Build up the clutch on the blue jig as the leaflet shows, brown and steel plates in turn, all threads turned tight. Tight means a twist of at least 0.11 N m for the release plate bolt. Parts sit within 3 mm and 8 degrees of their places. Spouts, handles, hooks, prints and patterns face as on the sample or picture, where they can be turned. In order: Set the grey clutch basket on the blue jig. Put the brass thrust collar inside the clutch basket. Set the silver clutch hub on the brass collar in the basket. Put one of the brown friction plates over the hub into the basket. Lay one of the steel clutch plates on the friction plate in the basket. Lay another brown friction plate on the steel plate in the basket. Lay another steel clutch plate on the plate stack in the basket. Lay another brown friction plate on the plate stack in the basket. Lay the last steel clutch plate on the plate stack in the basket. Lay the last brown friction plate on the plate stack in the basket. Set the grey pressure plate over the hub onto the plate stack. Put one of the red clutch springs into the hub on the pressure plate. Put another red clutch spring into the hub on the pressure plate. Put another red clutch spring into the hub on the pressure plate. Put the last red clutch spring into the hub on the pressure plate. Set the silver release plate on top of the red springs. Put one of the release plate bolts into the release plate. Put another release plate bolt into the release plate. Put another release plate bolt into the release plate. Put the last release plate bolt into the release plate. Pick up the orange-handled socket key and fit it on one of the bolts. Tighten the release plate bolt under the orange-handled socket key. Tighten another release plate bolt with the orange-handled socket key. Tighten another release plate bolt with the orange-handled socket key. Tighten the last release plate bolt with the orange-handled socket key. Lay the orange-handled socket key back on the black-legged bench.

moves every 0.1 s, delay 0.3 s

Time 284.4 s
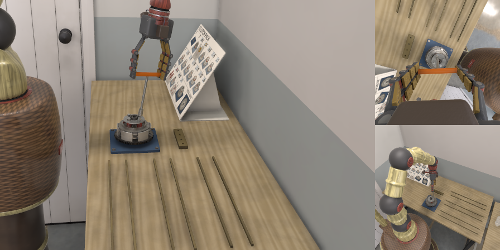C526 R479619582486598490420482443093e408487569

R499504498
R499502498
R500500497
R500500497
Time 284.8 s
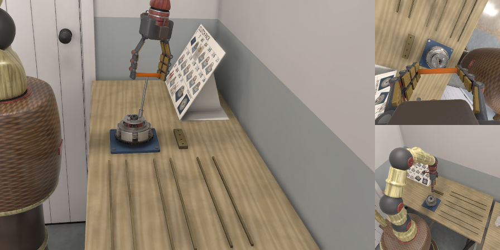C526 R479621582485598490420482443093e409487569

R501500496
R501500495
R499500496
R496499497
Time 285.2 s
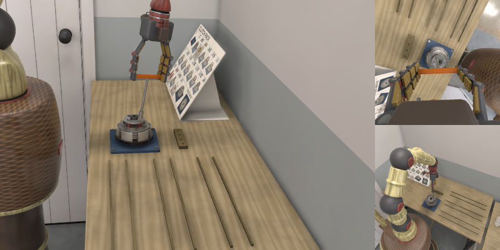C526 R479621582485598490420482443093e410488569

R493499498498501499500
R492500498499502499500
R490499495503499495500
R488498492505496493500
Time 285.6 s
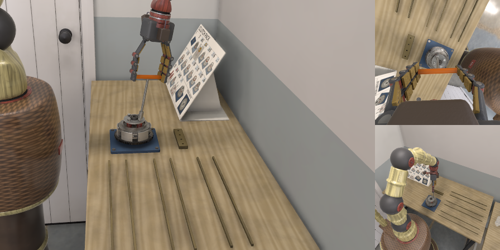C526 R479621581485598491419483444093e409487568

R490498493504496494500
hold
hold
R500500499499500502500
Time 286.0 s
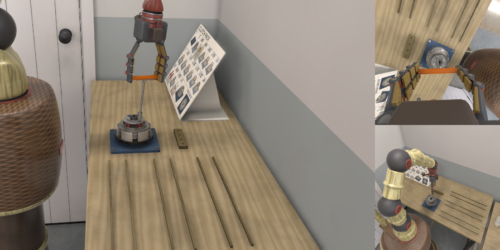C526 R475622580494600495419493441093e400484565

hold
hold
R496498497502501498500
R495499496503502496500
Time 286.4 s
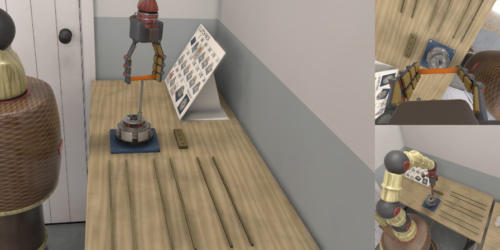C526 R475622580494600496420493440093e400485565

R496500496503502497500
R497500497502500498500
hold
hold
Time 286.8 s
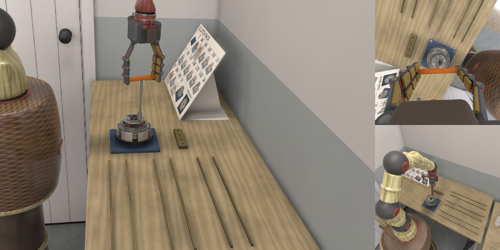C526 R474622579498600499419498442093e397484564

hold
R499500499501500500520
hold
hold
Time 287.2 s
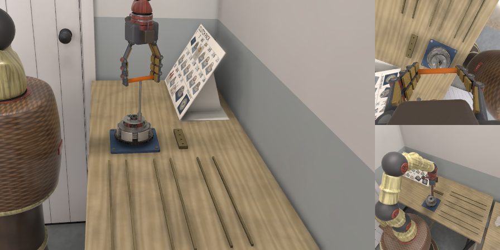C526 R474622578499600499419499441093e397484564

hold
hold
hold
hold
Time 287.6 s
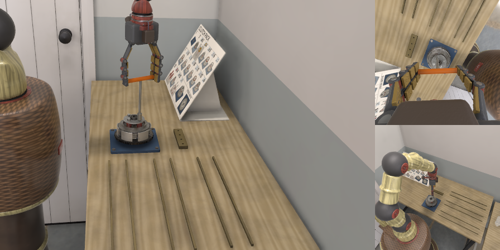C526 R474623578499600500419499441098e397484564

hold
R504498494
R513499487500501499500
R521499488500500499500
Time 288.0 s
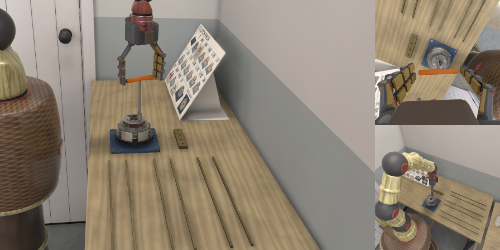C526 R474623578499600500419499441113e397484564

R524499500500497500500
R515499511500495500500
R499499516500495499500
R483498521500494499500
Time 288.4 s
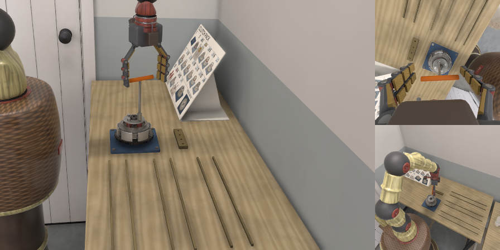C526 R480623575500600500419500441113e402485563

R475497529500492499500
R482498536500491500500
R498498539501493500500
R516499533501495501500
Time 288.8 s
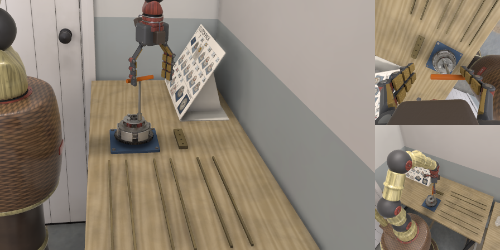C526 R479623583500600500424500435113e400485566

R530499522501496501500
R535499505501496500500
R533499487501495500500
R522498473501495499500
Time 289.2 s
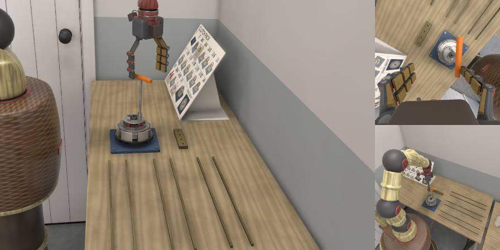C526 R481623598500600499431499428113e406487572

R507498464501495499500
R497498468
R496498483500498499500
hold
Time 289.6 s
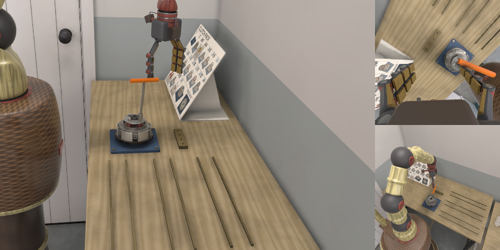C526 R493623592499600500436500423113e412489569

hold
hold
R499498498
R490498493500499500500
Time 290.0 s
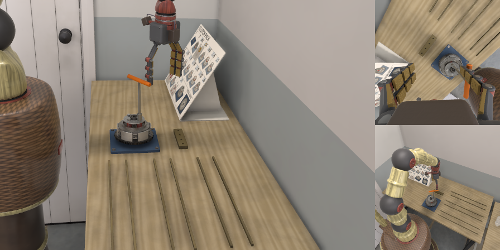C526 R491623586500600501438501421113e411489568

R476498485500497500500
R464498487500496500500
R458498500500496500500
R463498517500495500500
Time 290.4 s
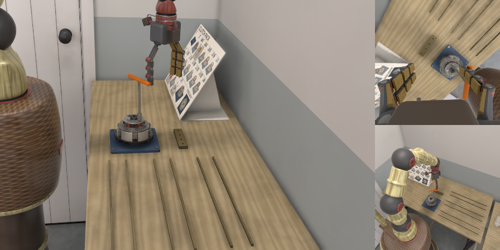C526 R489623584500600500439500421113e407487567

R475499531500495501500
R492499537500495501500
R510499537500496501500
R523499527501496501500
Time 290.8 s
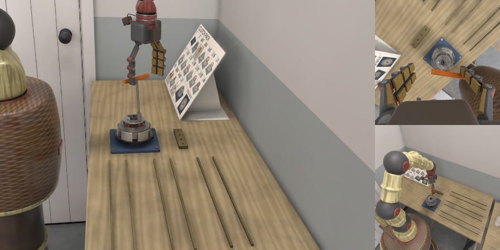C526 R474623587501600500445501417113e398484567

R533499513501495500500
R533498495501495500500
R527498478501495500500
R514498467501496499500
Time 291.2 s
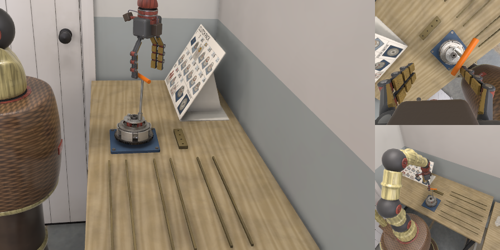C526 R480623601499600500450499413113e406487572

R498498462500495499500
R480498466500495499500
R467498477500495499500
R460499493500496500500
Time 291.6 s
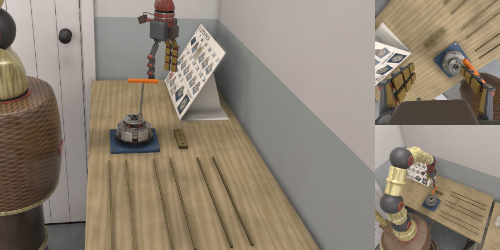C526 R489623591499600501456500410113e409488569

R460499510499495500500
R469499524499495500500
R483499535499495500500
R501499537500496501500
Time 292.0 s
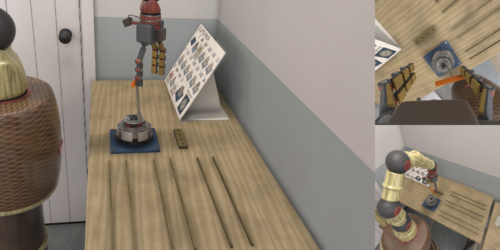C526 R476623585500600501463501407113e398484566

R518499532501496501500
R529499518501495501500
R534498502501495500500
R531498485501495500500
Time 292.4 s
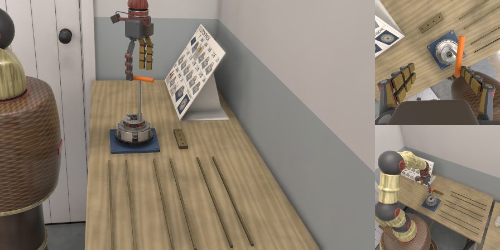C526 R472623599500600499469499405113e400485571

R521498471501496499500
R505498463501496499500
R487498462500495499500
R472498471500495500500
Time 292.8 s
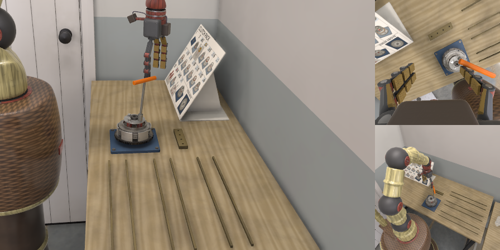C526 R485623598499600500476500403113e408488571

R461498485499495500500
R460499502499495500500
R464499518499495500500
R477499530500495500500
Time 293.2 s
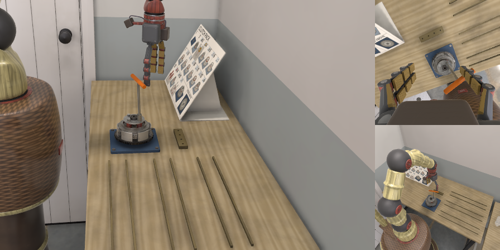C526 R478623585500600501483501402113e399485566

R493499537500496500500
R510499534500496501500
R525499525501495501500
R533499509501495501500
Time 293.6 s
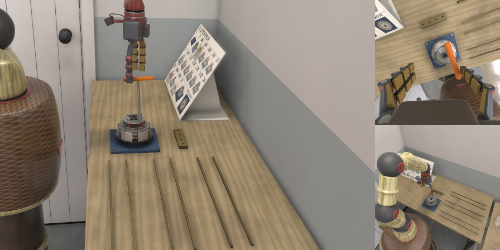C526 R466623594501600500490500401113e394484568

R533498492501495500500
R525498476501496499500
R512498464501496499500
R495498461501495499500
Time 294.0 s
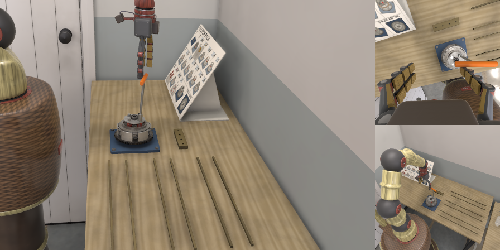C526 R477624602499600499497499400113e404487572

R479498465500495499500
R479499476499496499500
R496499488499498500500
R509499492
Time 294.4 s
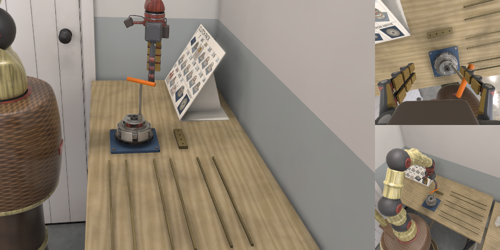C526 R480623589500600501503501400113e401485567

R510499486
R498498482500498500500
R484497485500494499500
R480497492500494499500
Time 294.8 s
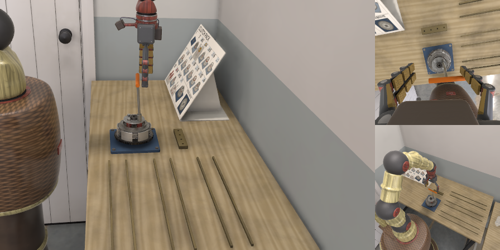C526 R478624583500600500506500400113e402485565

R487498497
R497499499
hold
hold
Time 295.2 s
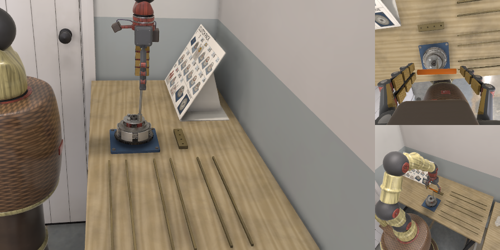C526 R473623578501600501512501401113e396484564

R499498498500499500500
hold
R498498499500500500500
hold
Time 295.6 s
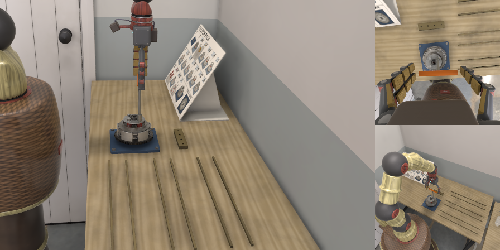C526 R474623578500600500512500401113e397484564

hold
R499498499500501500489
R499498499499502500471
hold
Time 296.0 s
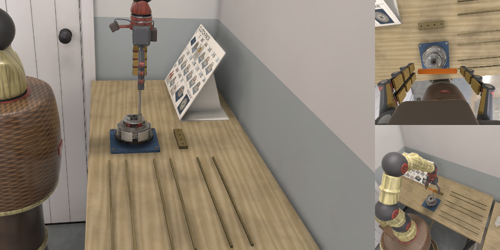C526 R474623578500600500513500401113e397484564

R499499499500501500500
hold
hold
hold
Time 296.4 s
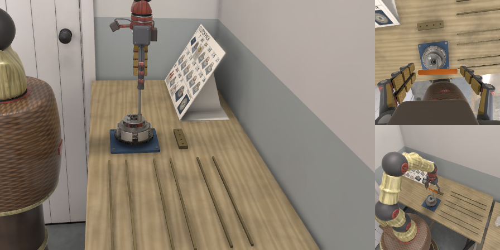C526 R474623578500600499511499401112e397484564

hold
hold
hold
hold
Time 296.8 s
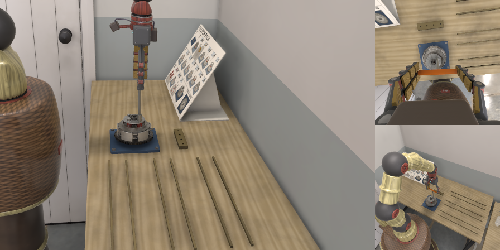C526 R474623578500600500511500401093e397484564

hold
hold
hold
hold
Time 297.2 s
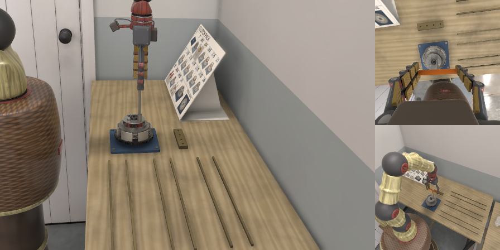C526 R474623578500600500511500401092e397484564

R498498498
hold
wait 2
R498498498500520500500
R499498498500540500500
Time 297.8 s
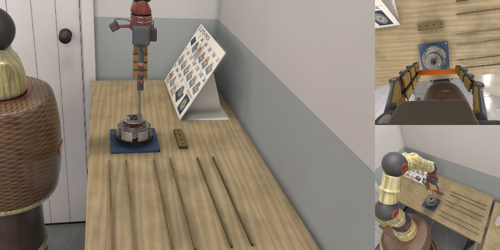C526 R473623578500600500511500401092e396484564

R499498498500549501500
R499499498499549501500
R498499497499549500500
R498499497499550500500
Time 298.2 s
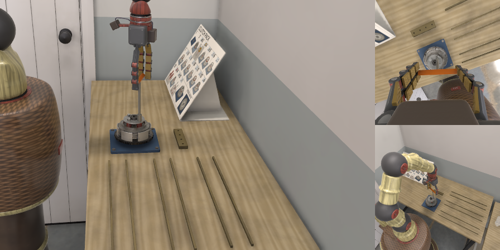C526 R473623578500600500466500406092e396484564

R498499497499550500500
R498499497499550501500
R498499498499550501500
R497499498498547501500
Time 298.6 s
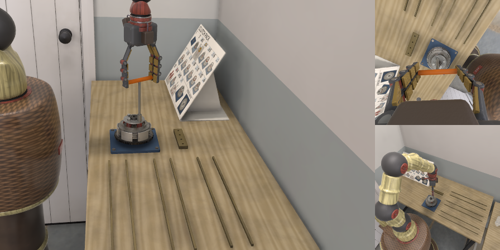C526 R473623578501600501413501451092e396484563

R497499498498530501500
hold
R498499498
hold
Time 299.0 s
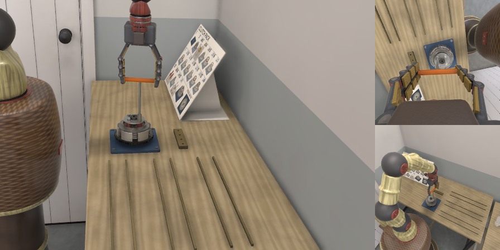C526 R473623578501600501400501510092e396484563

R498499498499502501500
R498499498499510501500
R497499498499518501500
R497499498498514501500
R498499498499506501500
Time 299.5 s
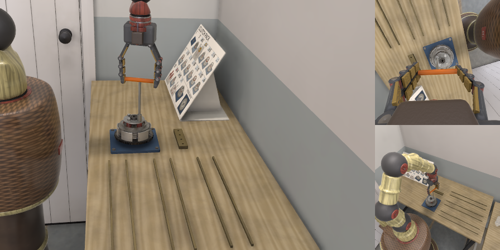C526 R473623578501600501401501513092e396484563

R498499498499502501500
hold
hold
R499499499499489501500
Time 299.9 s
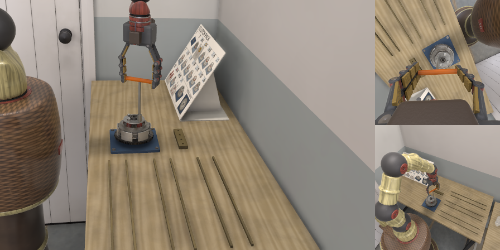C526 R473623578501600501404501527092e395484563

R499499500499478501500
R499499500499482501500
hold
R498499498500498501500
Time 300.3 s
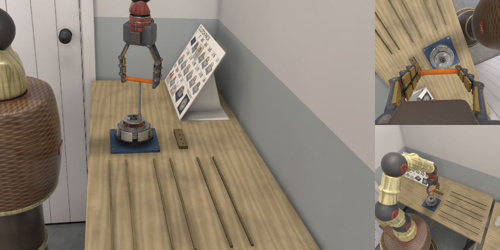C526 R473623578501600500401501514092e396484563

hold
hold
R499499499499500501500
hold
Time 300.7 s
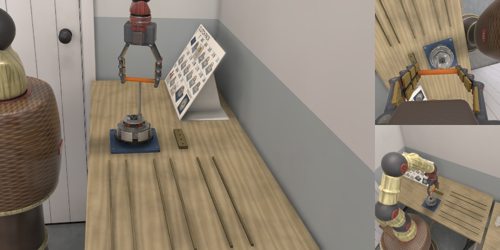C526 R473623578501600501400501507092e396484563

hold
R498499498499500501517
hold
hold
